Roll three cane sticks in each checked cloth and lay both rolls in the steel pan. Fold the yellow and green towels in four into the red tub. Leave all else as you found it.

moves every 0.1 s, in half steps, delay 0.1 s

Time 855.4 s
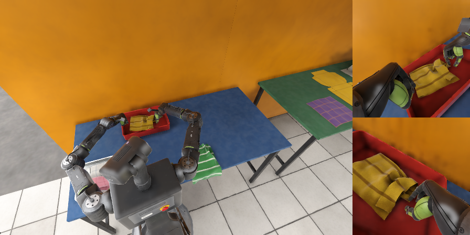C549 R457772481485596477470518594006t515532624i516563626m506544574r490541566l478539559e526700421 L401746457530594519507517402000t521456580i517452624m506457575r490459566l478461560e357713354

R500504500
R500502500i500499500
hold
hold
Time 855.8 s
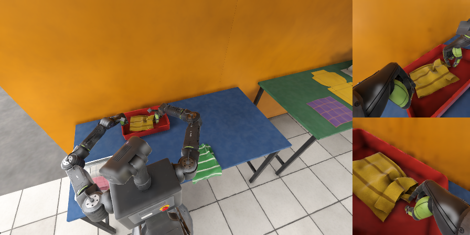C549 R456773482485596477470518594006t515532624i516562626m506544574r490541566l478539559e526701421 L401746457530594519507517402000t521456580i517452624m506457575r490459566l478461560e357713354

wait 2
R501498498
R501500498
R499502497
hold
R499500497
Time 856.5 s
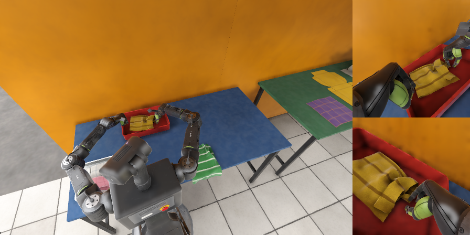C549 R456774482485596477470518594005t515532624i516562626m506544574r490541566l478539559e526701421 L401746457530594519507517402000t521456580i517452624m506457575r490459566l478461560e357713354

R501500498
R501502498
hold
R500502496
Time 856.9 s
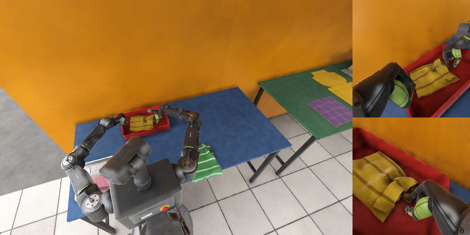C549 R456774482485596477470517594005t515532624i516561625m506544574r490541566l478539559e526702421 L401746457530594519507517402000t521456580i517452624m506457575r490459566l478461560e357713354

Ri499501500
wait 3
R502502494
R504502491
R503502486i499502501
R503502486
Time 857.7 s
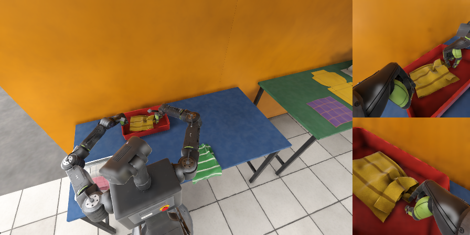C549 R457774481485596478470517594005t515532624i516560625m506544574r490541566l478539559e527701421 L401746457530594519507517402000t521456580i517452624m506457575r490459566l478461560e357713355

R503502486
R504502484
R504502484
R503502486
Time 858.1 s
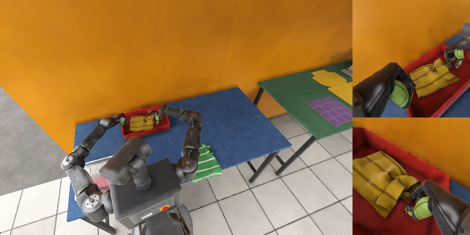C549 R457774479485596478470517594005t515532624i515562626m506544574r490541566l478539559e528701420 L401746457530594519507517402000t521456580i517452624m506457575r490459566l478461560e357713355

R503504486
R504502484
R504502484
R503502486
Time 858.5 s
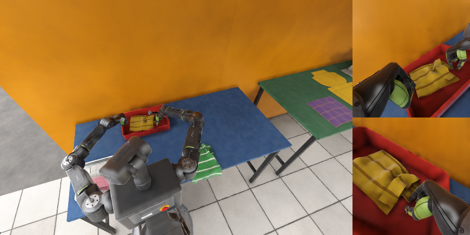C549 R458774477485596478470517594005t515532624i515562626m506544574r490541566l478539559e530700420 L401746457530594519507517402000t521456580i517452624m506457575r490459566l478461560e357713355

R503502486
R503502486
R502502488i499501499
hold
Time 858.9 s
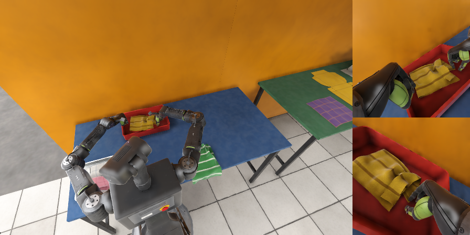C549 R458774475485596478470517594005t515532624i515562626m506544574r490541566l478539559e532700419 L401746457530594519507517402000t521456580i517452624m506457575r490459566l478461560e357713355

R500502494
Ri499501500
hold
R499496497t500503500i500498501
R499492497
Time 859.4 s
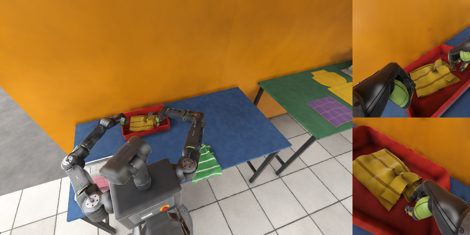C549 R458774474485596477470517594005t515532624i515561625m506544575r490541566l478539559e532700419 L401746457530594519507517402000t521456580i517452624m506457575r490459566l478461560e357713355

R499486497501498498500t500501500i500499500
R501478496t501505499i501496499m500500499
R498476495499492497500t500499500i500499500m500499500
R493480491497480497500t501504499i501495499m500500499
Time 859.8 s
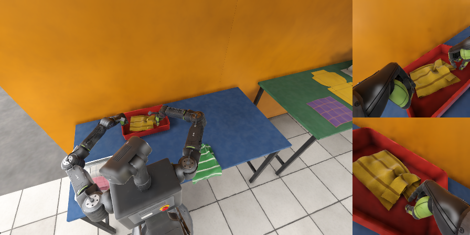C549 R458771474487596477468518593000t515537624i516558625m506544574r490541566l478539559e532698419 L401746457530594519507517402000t521456580i517452624m506457575r490459566l478461560e357713355

R488484487496474494500t500508497i501491497m500500497r500500497l501500498
R487488484497474492500t501512497i502488496m500500497
R484488481496476494500t500508497i501493497m500500497l501501497
R486490480496480494500t500495502i499506502m500500502r500500502l500500502
